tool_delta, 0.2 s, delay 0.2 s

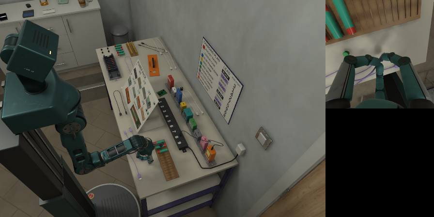R -72 1247 649, 10 98 -14, -43 -9 -90, 4, tips 0 -7 137, 13 7 153, -8 5 137. Base. Camera 1298, 1 77 64, 100 -1 0

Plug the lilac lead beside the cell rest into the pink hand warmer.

R500500500500500500496t500510491i489494499m513492488 B500500500
